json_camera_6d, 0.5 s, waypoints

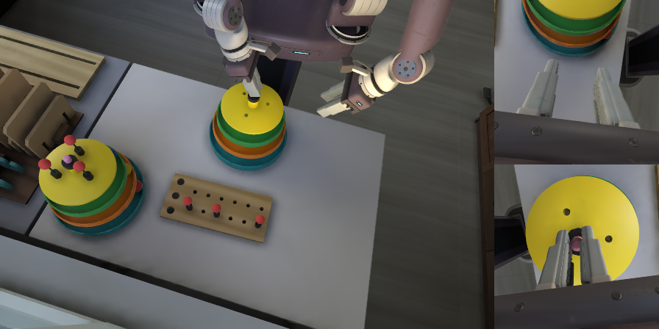R 21 -195 810, 31 48 82, -24 87 -42, 14. L 201 -155 804, -57 20 79, 30 -85 43, 40. Base. Camera 887, 8 -43 -90
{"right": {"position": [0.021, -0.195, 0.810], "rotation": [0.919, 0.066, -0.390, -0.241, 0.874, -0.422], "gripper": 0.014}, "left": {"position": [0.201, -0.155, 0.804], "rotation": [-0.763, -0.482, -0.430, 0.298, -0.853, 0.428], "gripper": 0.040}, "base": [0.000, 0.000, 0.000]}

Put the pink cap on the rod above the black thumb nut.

{"right": {"position": [0.021, -0.194, 0.814], "rotation": [0.918, 0.066, -0.390, -0.242, 0.874, -0.422], "gripper": 0.000}, "left": {"position": [0.201, -0.155, 0.804], "rotation": [-0.765, -0.481, -0.430, 0.296, -0.854, 0.428], "gripper": 0.040}, "base": [0.001, -0.001, 0.000]}
